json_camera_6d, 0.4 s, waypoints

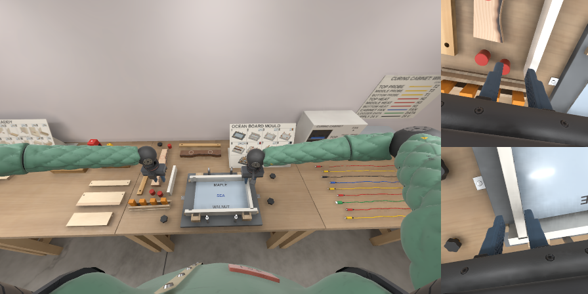R 165 195 837, 0 69 72, -100 3 -4, 30. L -339 183 822, 0 69 72, 100 -1 1, 34. Base. Head 0 46. Camera 831, 0 -69 -72
{"right": {"position": [0.165, 0.195, 0.837], "rotation": [0.047, 0.722, -0.690, -0.999, 0.031, -0.036], "gripper": 0.030}, "left": {"position": [-0.339, 0.183, 0.822], "rotation": [-0.016, -0.723, 0.691, 1.000, -0.008, 0.015], "gripper": 0.034}, "base": [0.000, 0.000, 0.000], "head": [-0.001, 0.799]}

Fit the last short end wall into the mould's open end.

{"right": {"position": [0.235, 0.194, 0.802], "rotation": [0.369, 0.672, -0.642, -0.929, 0.264, -0.258], "gripper": 0.044}, "left": {"position": [-0.299, 0.194, 0.834], "rotation": [-0.016, -0.724, 0.690, 1.000, -0.010, 0.014], "gripper": 0.034}, "base": [0.000, 0.000, 0.001], "head": [0.000, 0.796]}
